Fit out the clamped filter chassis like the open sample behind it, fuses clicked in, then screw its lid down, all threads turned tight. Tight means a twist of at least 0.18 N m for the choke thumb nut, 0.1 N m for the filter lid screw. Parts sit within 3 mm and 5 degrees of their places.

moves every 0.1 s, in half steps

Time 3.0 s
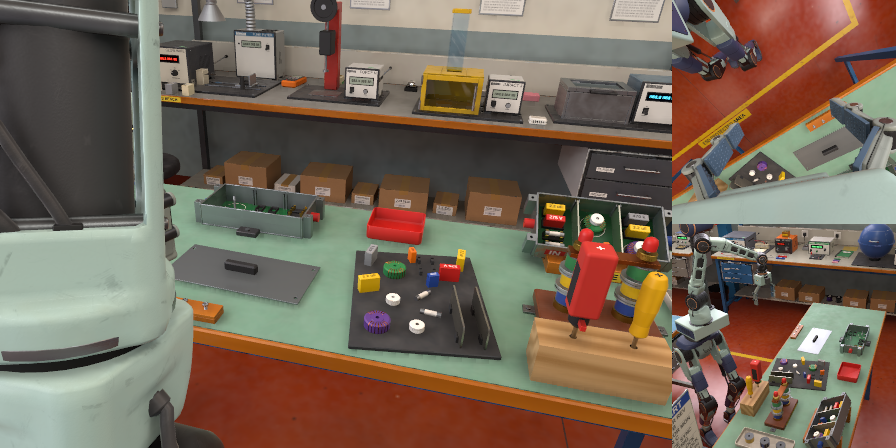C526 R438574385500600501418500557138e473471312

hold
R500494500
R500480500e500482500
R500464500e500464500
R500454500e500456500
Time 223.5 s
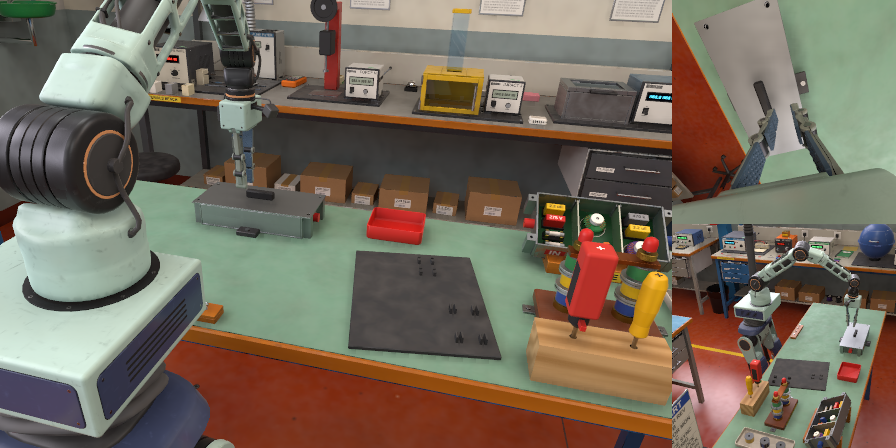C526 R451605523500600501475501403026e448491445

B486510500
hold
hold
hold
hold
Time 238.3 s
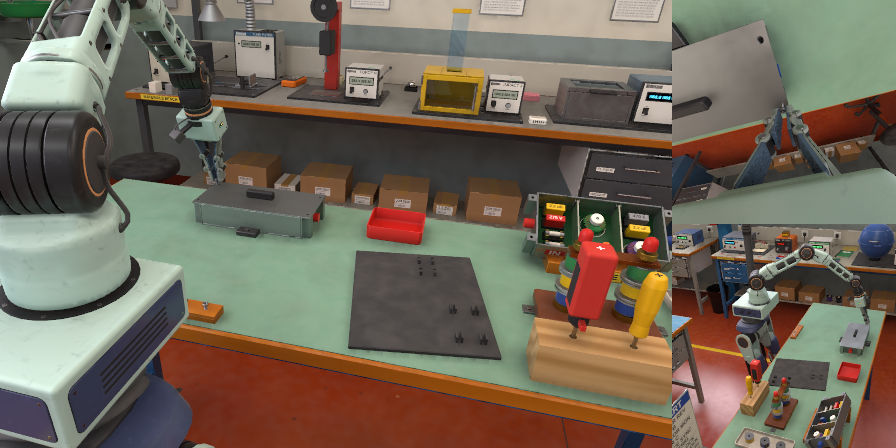C526 R428613550508594532403500525009e417502452

R498490502
R498492504
R500506502
R500516500
R500518500
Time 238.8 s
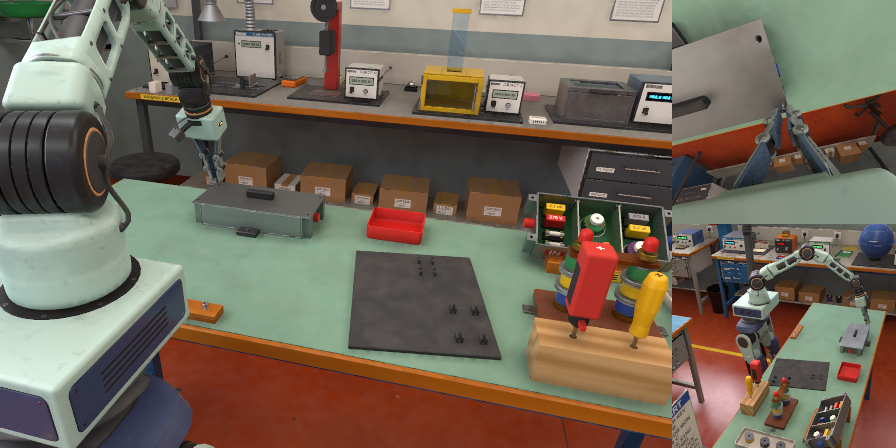C526 R428613550508594532403500525009e417503452

R500518500
hold
hold
R500504500
R502492500
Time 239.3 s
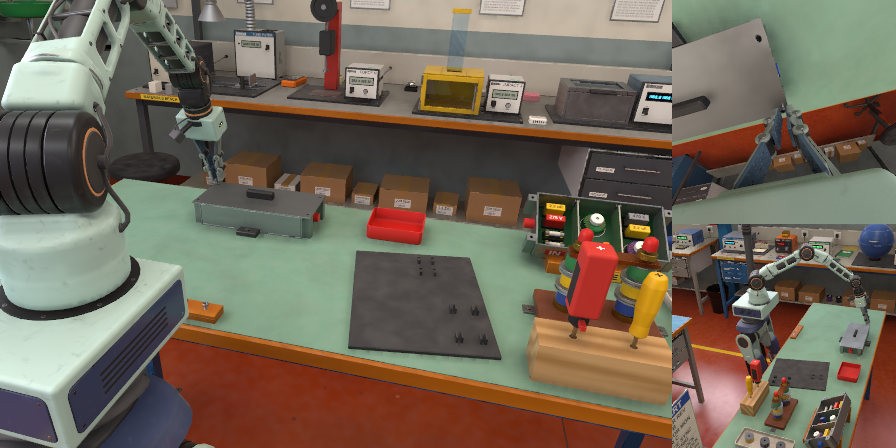C526 R428613550508594533403500525009e417503452

R502490500
R504492500
R502506500
R500516500
R500518500
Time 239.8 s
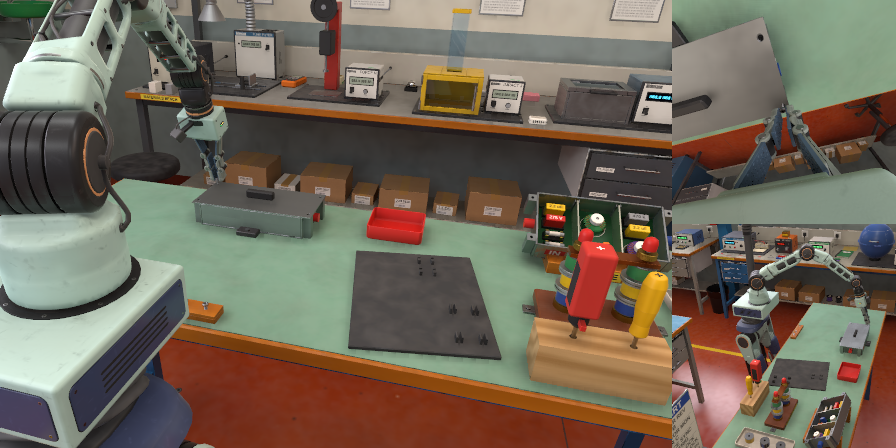C526 R428613550508594532403500525009e417503452

R500516498
R500518498
hold
hold
R500504500
R500492500
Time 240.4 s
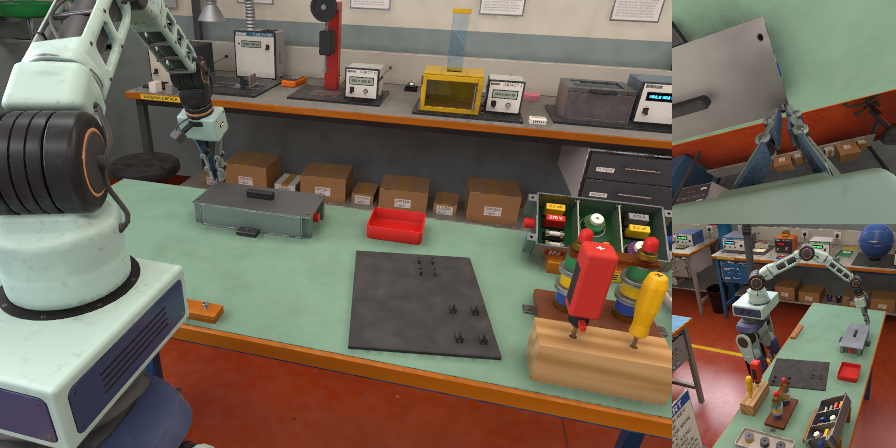C526 R428613550508594533403500525009e417503452

R500490502
hold
R500506502
R500516500
R500518500
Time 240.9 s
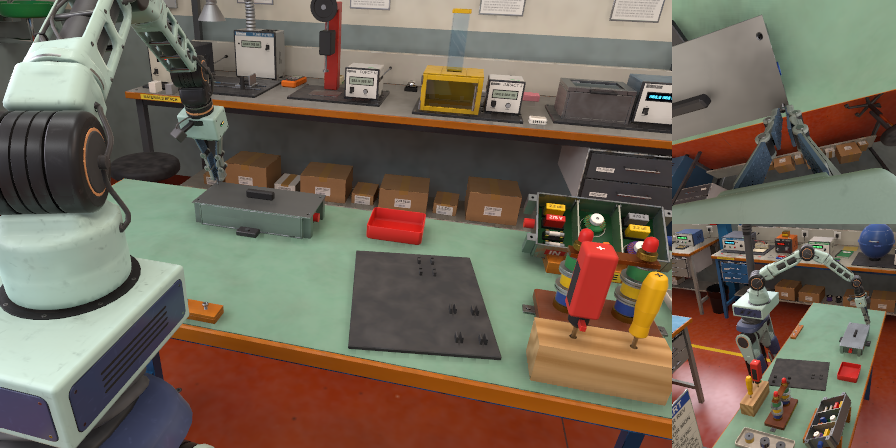C526 R428613550508594532403500525009e417503452

R500516498
R500518500
hold
hold
R500506498
R500496498
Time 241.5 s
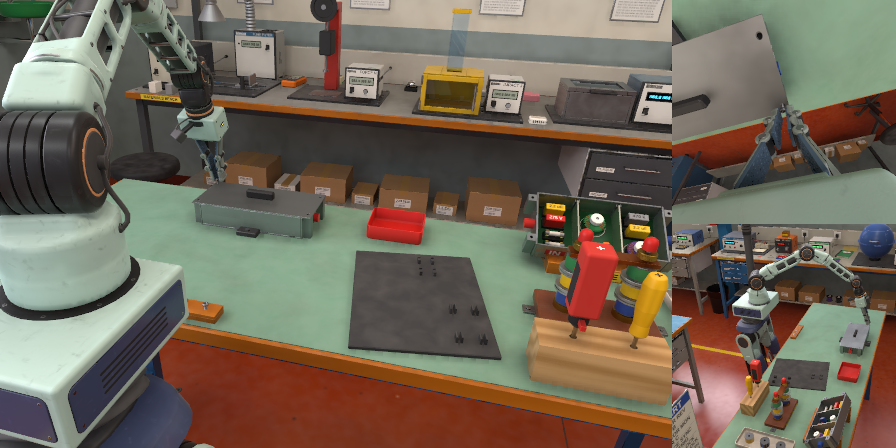C526 R428614551508594533403500525009e417503452

R500488500
R500484500
R500490500
hold
hold
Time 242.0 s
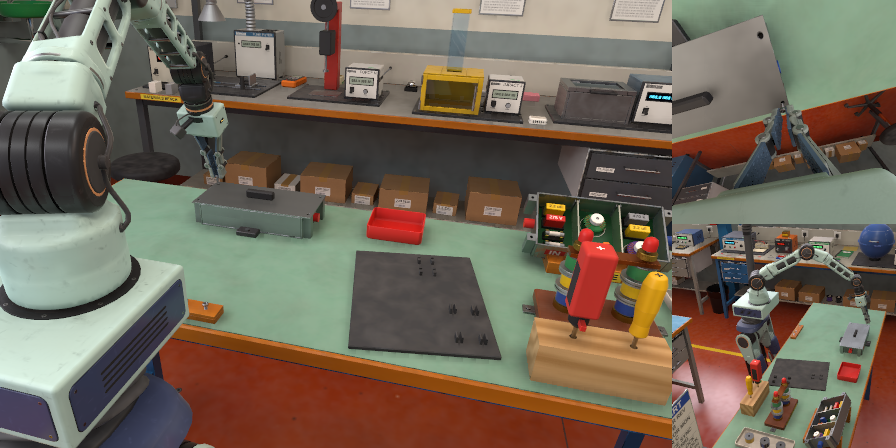C526 R428611550508594532403500525009e417502452

R498500502502500498500
R498502502506500498500
R498502502506500498500
R500502500506500498500
R500502502506500498500
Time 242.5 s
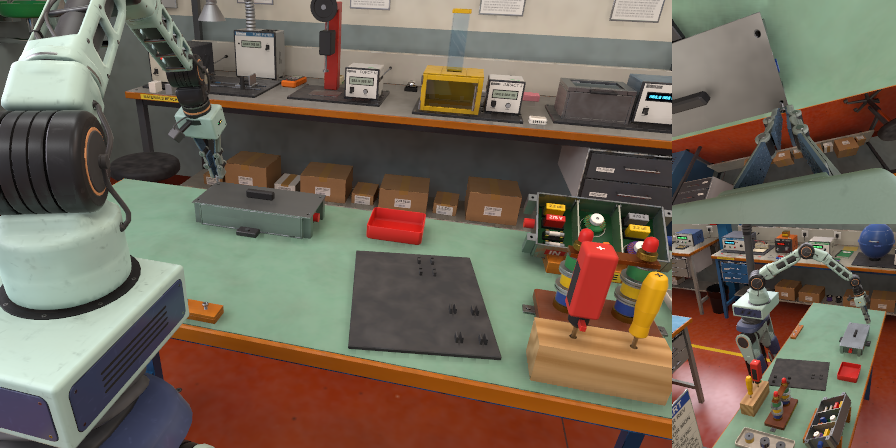C526 R428612551510593536403501525009e416501451

R500502502506498498500
hold
hold
R500504500
R500508498
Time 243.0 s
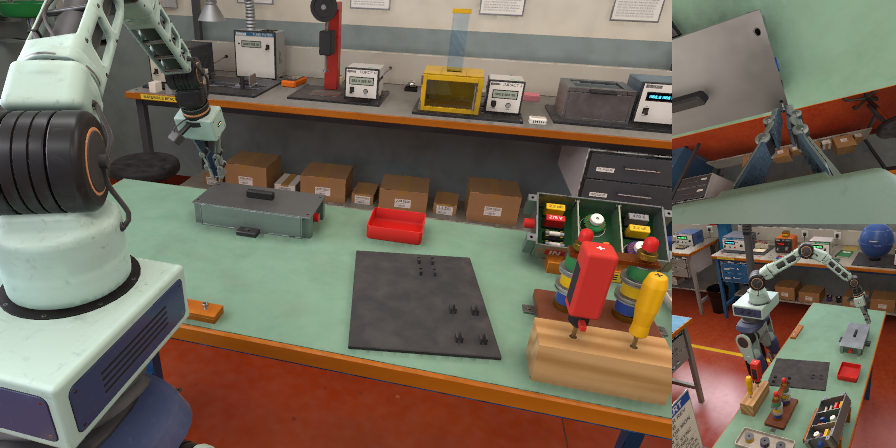C526 R428612551510592538403501524009e415500451

R500514498
R500516500
R500514500
R500512500
hold
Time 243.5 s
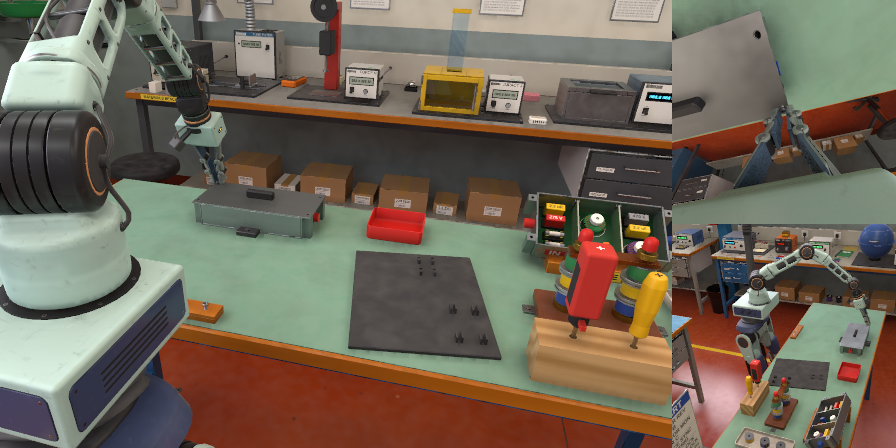C526 R428616551510592538403501524009e415502452

hold
R500502500500500500510
hold
hold
R500502500
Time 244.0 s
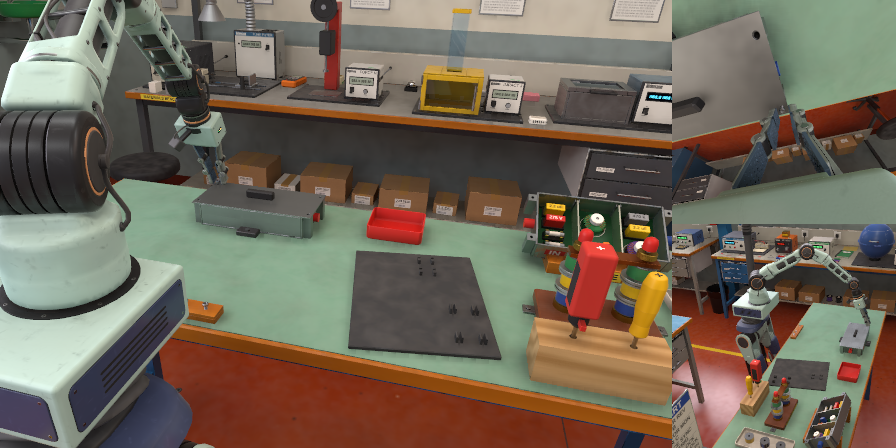C526 R428616551510592538403501524020e415502452

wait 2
R500486498
R500466494498496500500
R499438478496484496500
R498428456489470491504
R493442434483454489500
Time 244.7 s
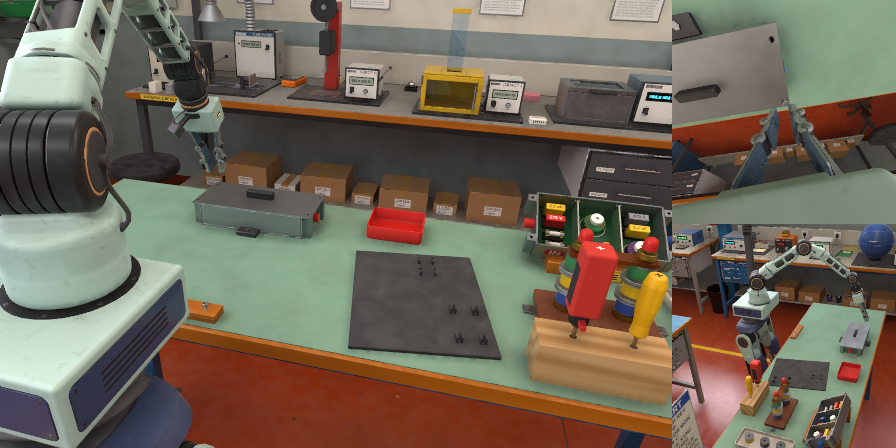C526 R427605546509593536401505512021e417493446

R491462414479440487500
R493486404479432487500
R493496400479428487500
R490502396477424489500
R490502396478424491500
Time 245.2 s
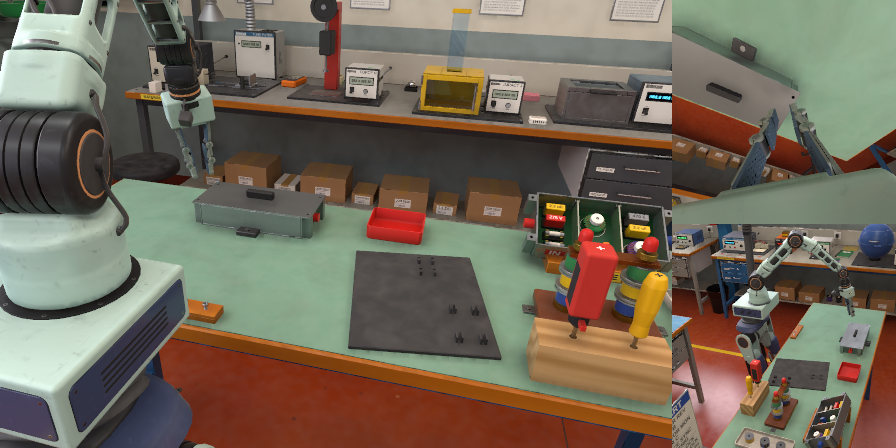C526 R425600521503597522414514451024e426479435

R490502396480424495500
R490502394480424497500
R490502396482424499500
R491502398482424503500
R492502396482422505500
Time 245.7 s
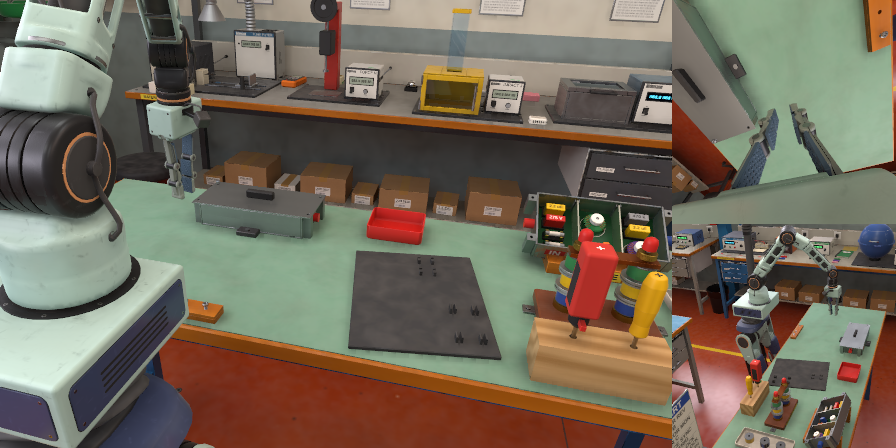C526 R423601493496600505469504405024e436472425

R493502398484424507500
R490502396487424511500
R491502398487426513500
R493502398487424515500
R492502396489424517500e523490473
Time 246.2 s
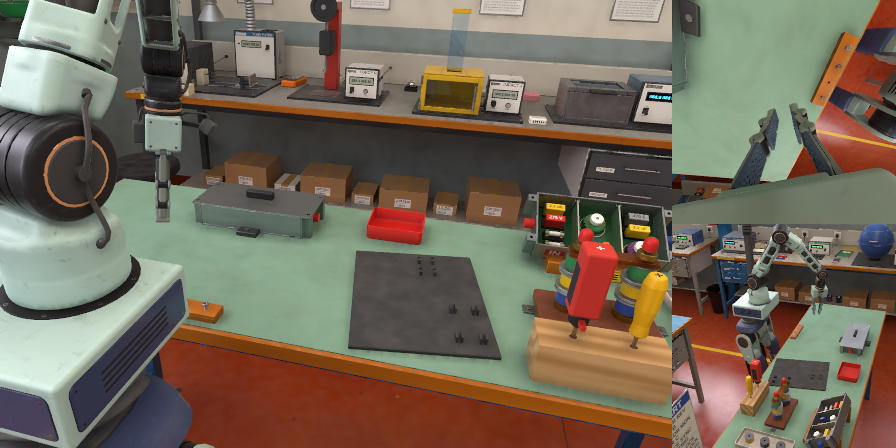C526 R420601465490599488539493408024e444468416

R491506402491428519500e521494477
R491516406491432521500e527502489
R494538418491442519500
R495554438495454516500
R496560460497470512500
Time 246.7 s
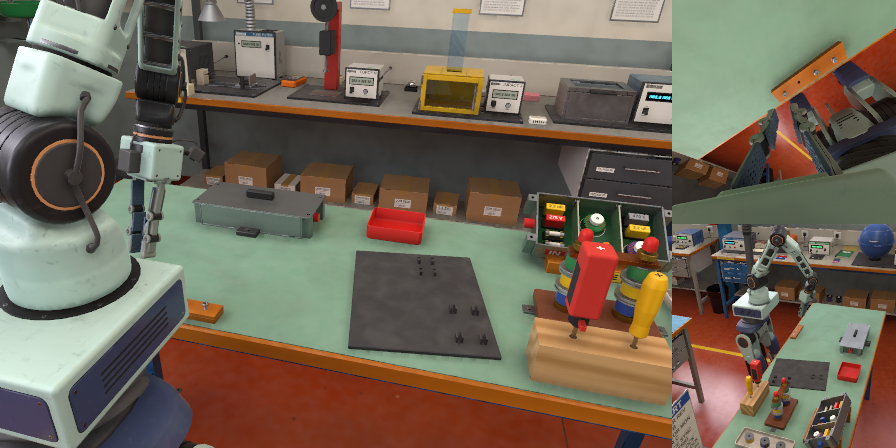C526 R418607443486596475581497442024e451470416

R499554480498486506500
R500540492
R498526498
R500510500
R500502500
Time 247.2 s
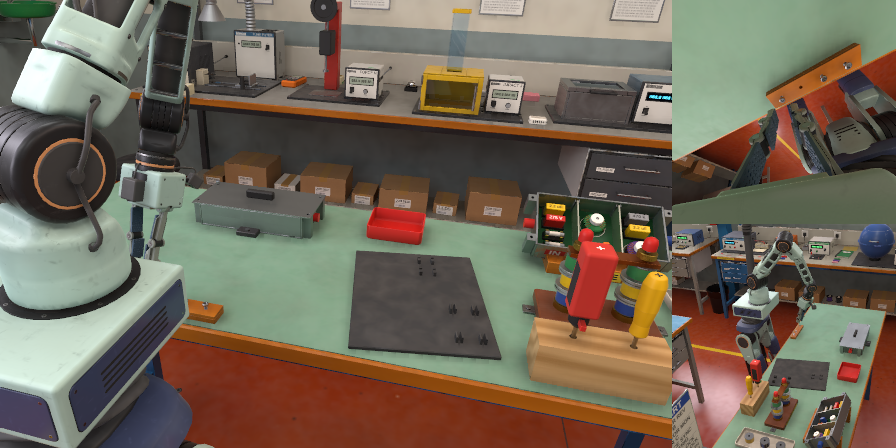C526 R418618439484595472587500451024e454476423

hold
hold
R500508500
R500516500
R500526502
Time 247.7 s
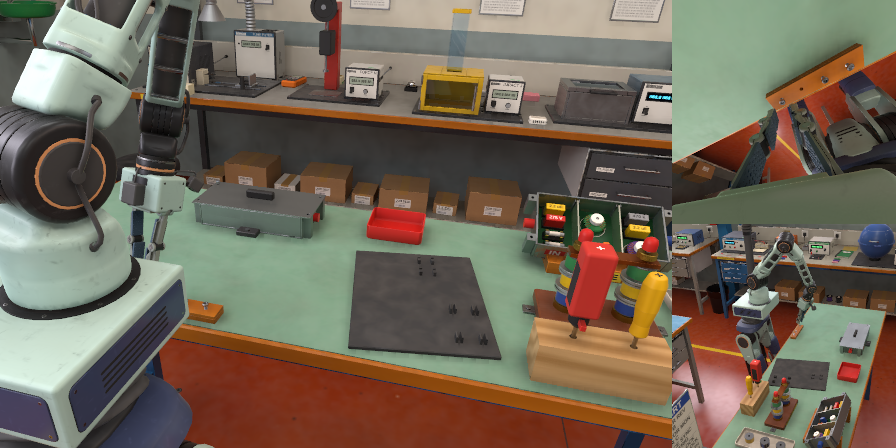C526 R418621439484595473587500451024e454477425

R500532502
R500530500
R500520500
R500510500
hold
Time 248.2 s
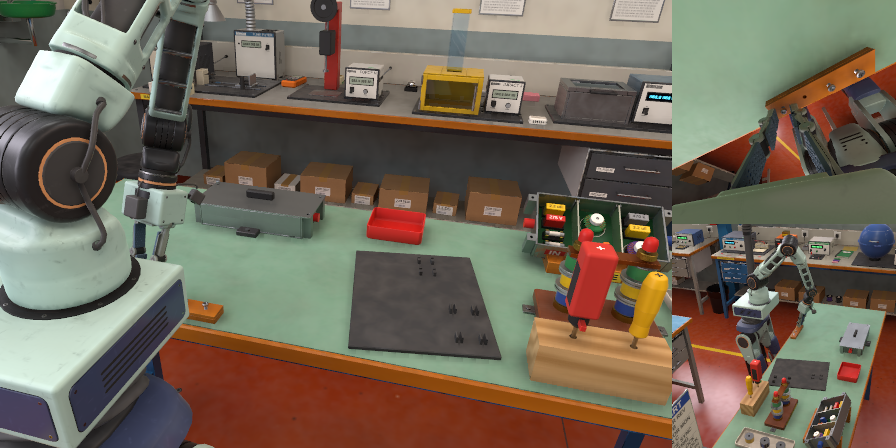C526 R418626439484595472587500451024e455481430

hold
R500498500500498500476
hold
R500500502500500500500
hold
hold
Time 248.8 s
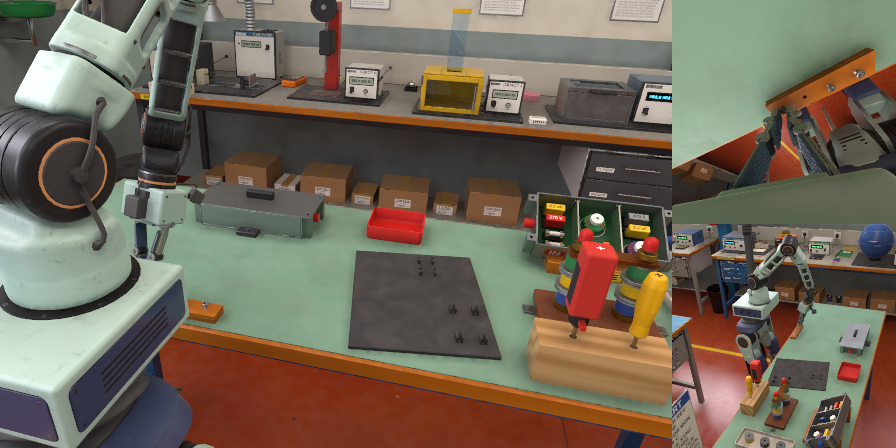C526 R418626439484595472587500451010e455481430

hold
hold
hold
R500484500
R500466502
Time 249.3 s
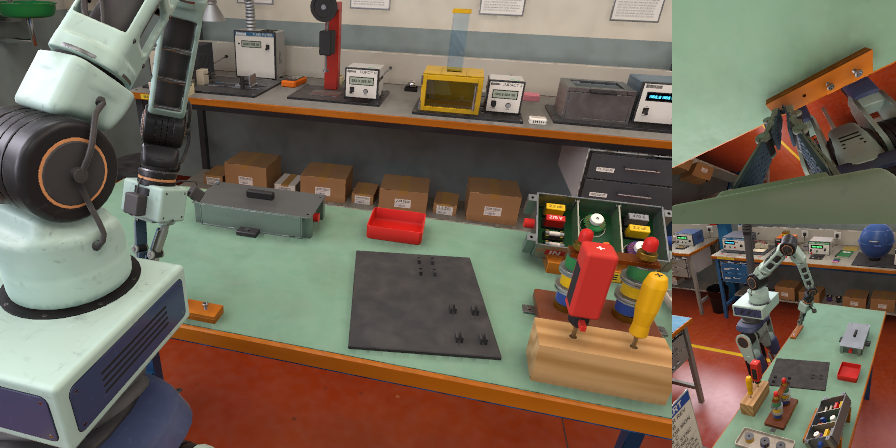C526 R418625439484595472587500451009e455480429

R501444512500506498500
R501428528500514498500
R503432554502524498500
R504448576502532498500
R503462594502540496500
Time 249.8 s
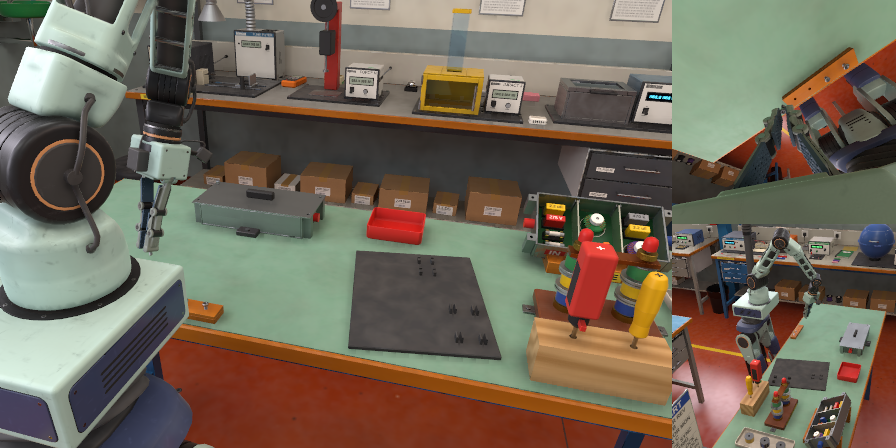C526 R419608453482596477576499434009e453472419

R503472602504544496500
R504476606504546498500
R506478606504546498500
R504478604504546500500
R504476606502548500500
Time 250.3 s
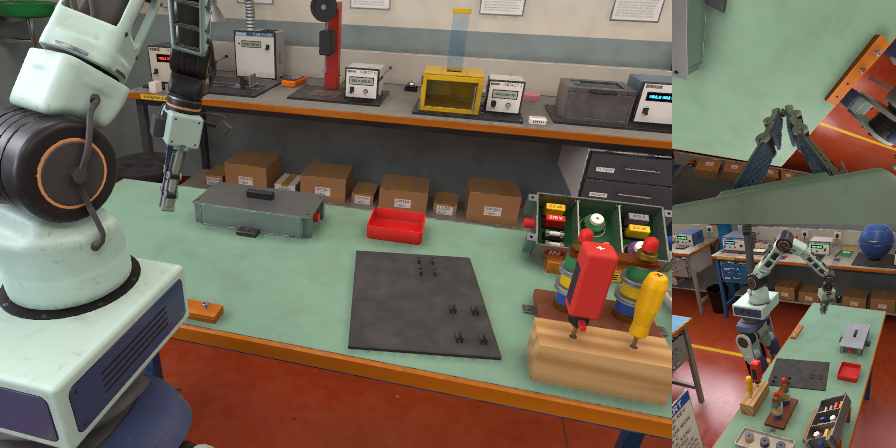C526 R420601481476596489541500409009e452475424

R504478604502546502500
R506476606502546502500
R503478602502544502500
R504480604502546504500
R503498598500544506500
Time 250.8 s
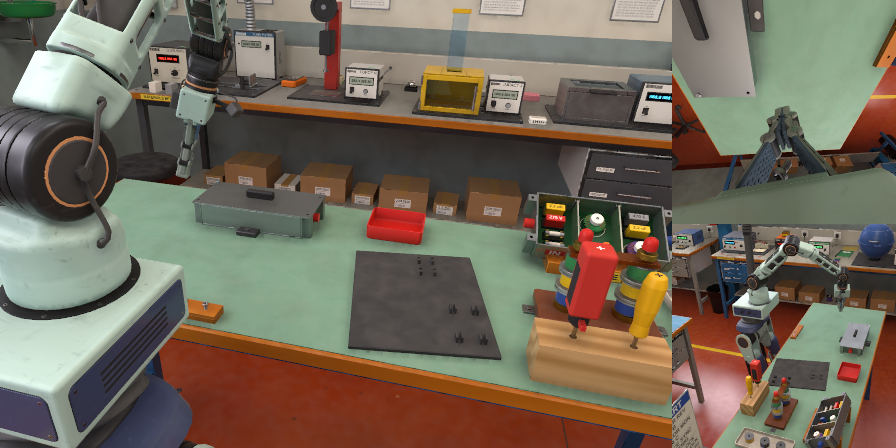C526 R421595506472596499503500400000e451482433

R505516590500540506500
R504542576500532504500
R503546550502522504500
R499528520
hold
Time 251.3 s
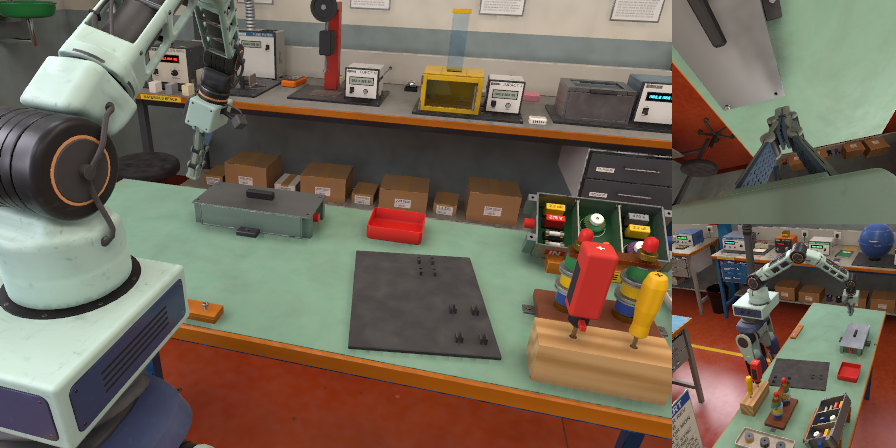C526 R422603523468595507479500402000e451493442

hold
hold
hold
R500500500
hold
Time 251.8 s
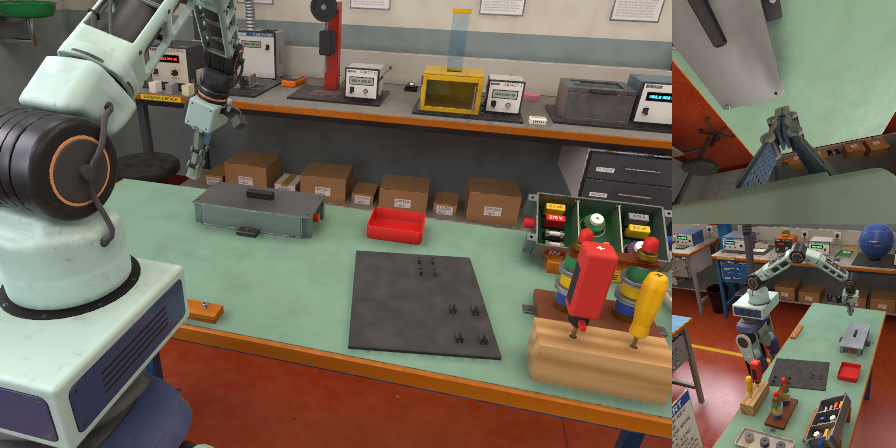C526 R422603523468595507479500402000e451493442

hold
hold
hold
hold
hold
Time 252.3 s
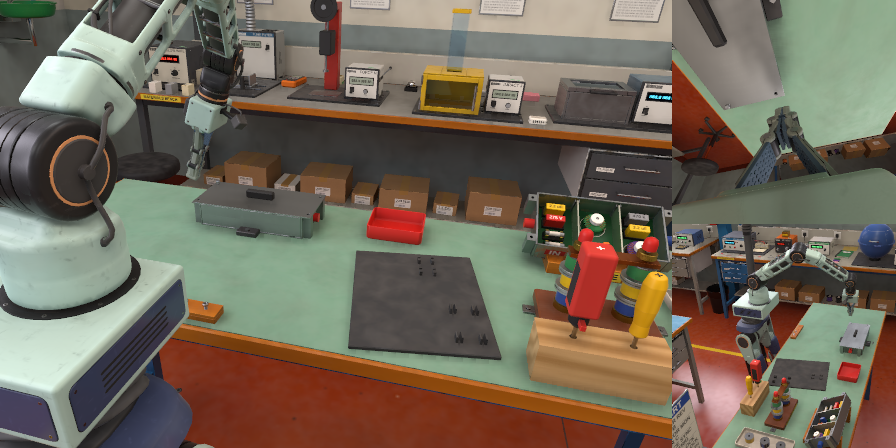C526 R422603523468595507479500402000e451493442

hold
hold
R511498509504490496500
R525496521511478489500
R544496538519460483500
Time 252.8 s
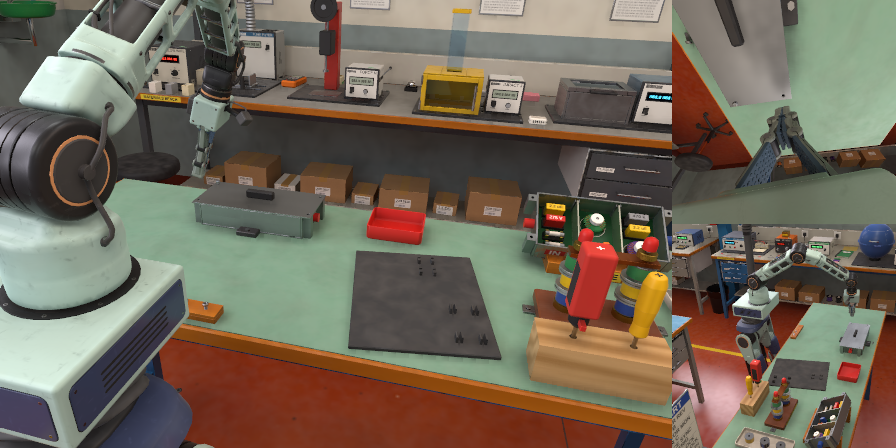C526 R425602526472596509490506401000e451493442

R559494551525444475532
R569492560526434469500
R569492562524430467500
R569490562522432465500
R571492562520430463500
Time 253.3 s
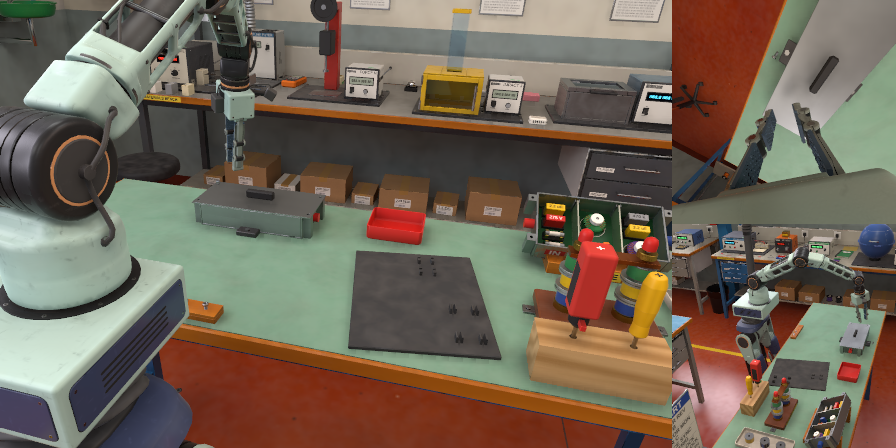C526 R442600540491598518548520415032e452499446

R569500560516432463500
R567514559512436463500
R557538551510444465500
R544556542507454472500
R529562526505470480500
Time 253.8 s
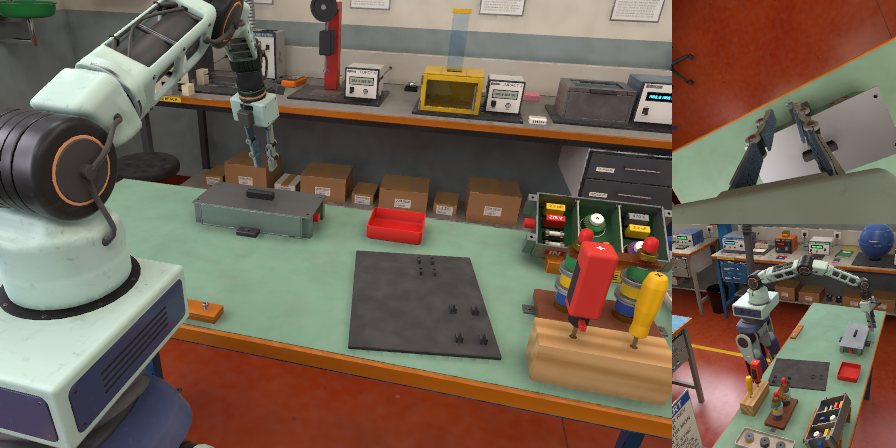C526 R460608555510596527591502458032e452511452

R517558513503486490500
R504540504502496496500
R500526502
R498510500
hold
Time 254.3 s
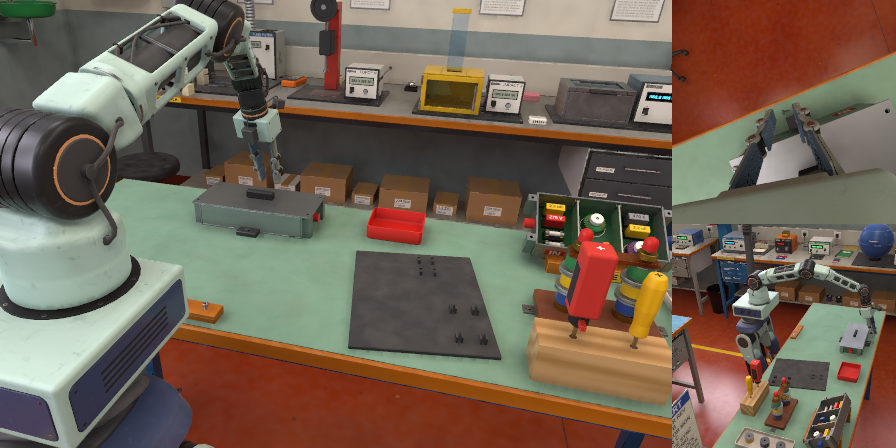C526 R461616556512595529592499462032e451517455

R500500500
hold
R500504500500500500497
R500512502
R500526504498498502495
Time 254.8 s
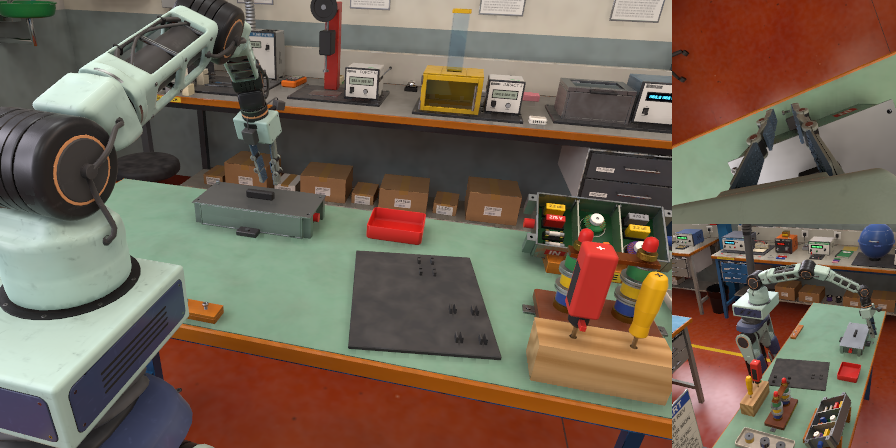C526 R461618557512595529592500462027e451518455

R500536506498496502500
R502538506
R500534504500498500500
R500532502
R500526500
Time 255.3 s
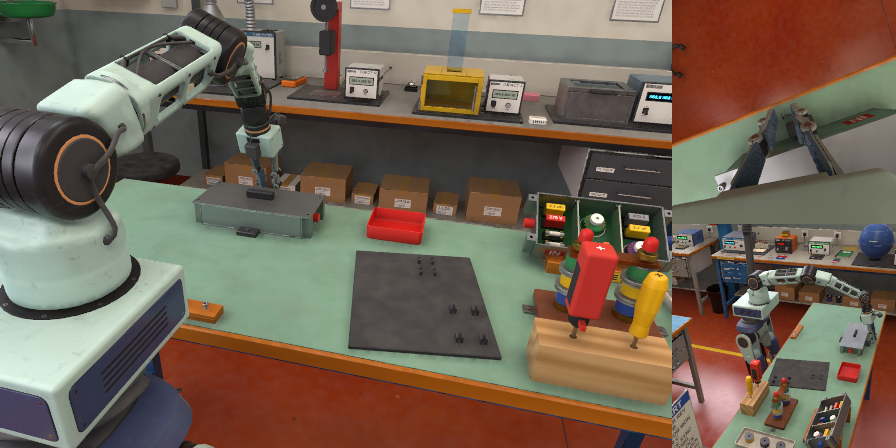C526 R461627558511595528593500464026e451526457

R500522498
R500516500
R500514500
R500508500
R500504500
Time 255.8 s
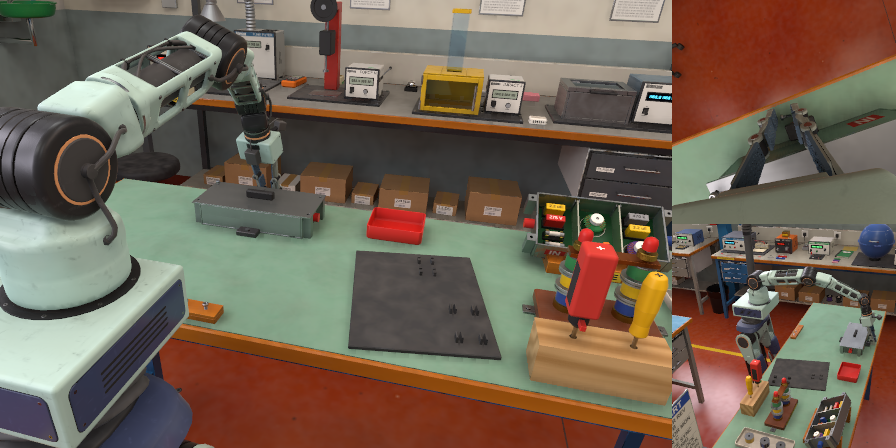C526 R461630558511595528593500464026e451528458

hold
hold
R500504500500500500487
hold
R500504500
hold
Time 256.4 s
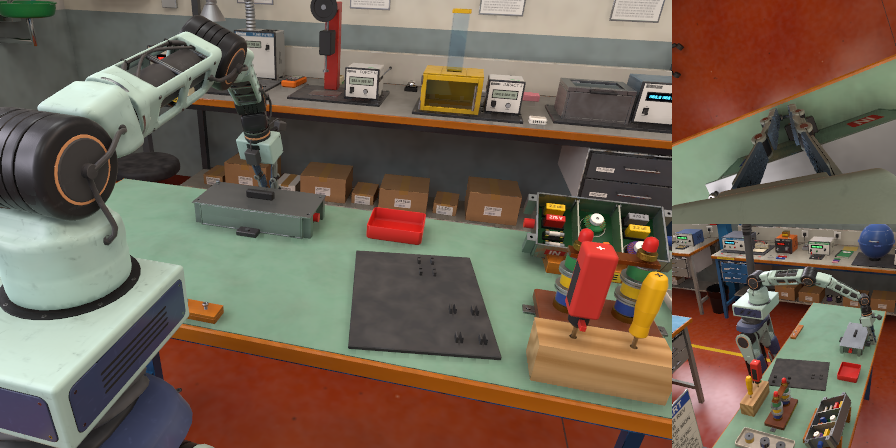C526 R461630557511595528593500464018e451528458

hold
R500504500498500500493
R500504500498500500504
hold
hold
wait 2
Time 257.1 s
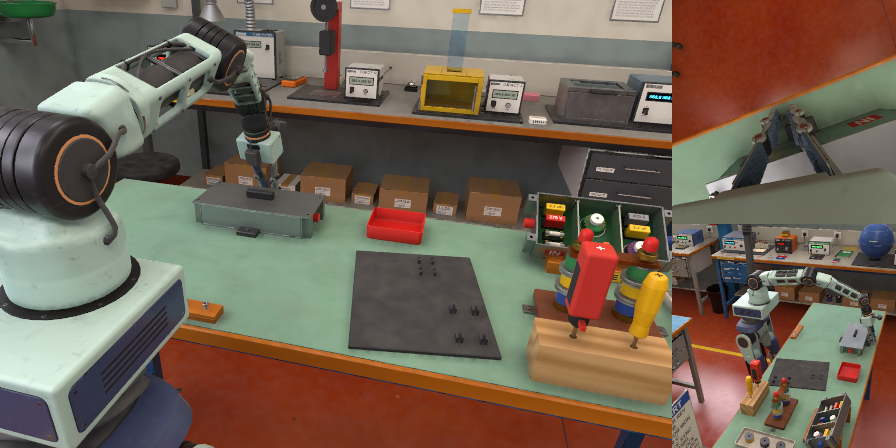C526 R461630558511595527593499464018e451529458

R500488500
R500468498
R500438496500504502500
R495418488498510502500
R484414469496524504500
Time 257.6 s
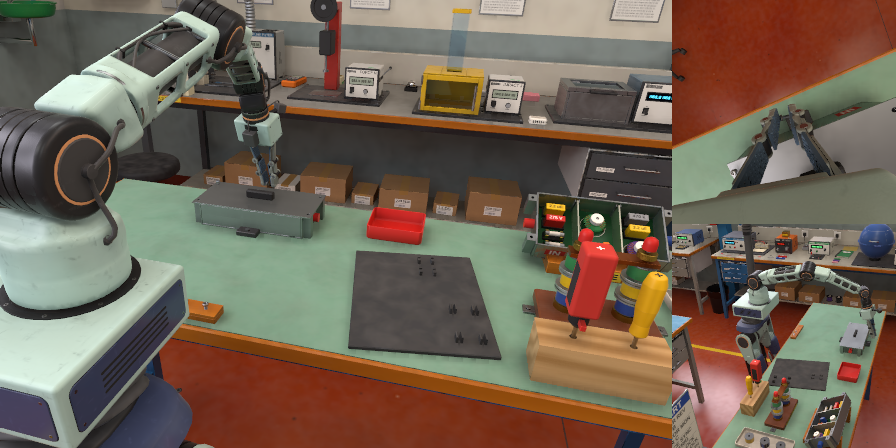C526 R460616556512596526591501458018e451520456

R473426447494540508500
R466446434492554508500
R462464424490562509500
R459484416490568507500
R457496412490572507500
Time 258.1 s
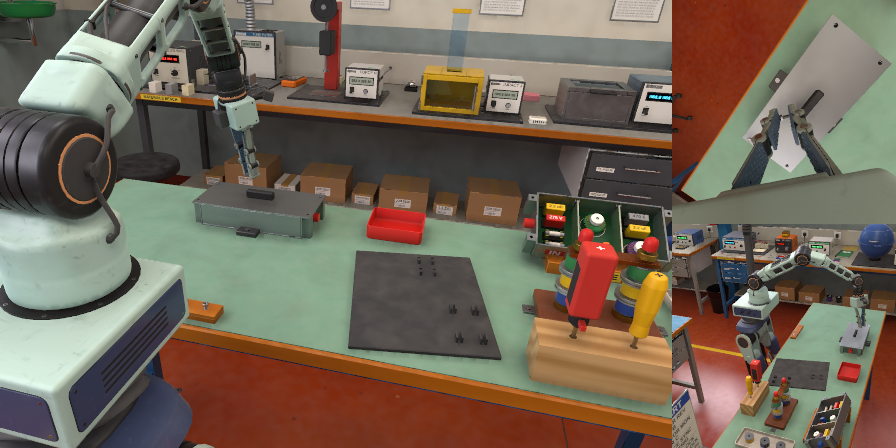C526 R451606536515598514556503417018e444499448

R457504412492572504500
R457508414492572500500
R457512412492572498500
R457514412492572496500
R457516412494572494500
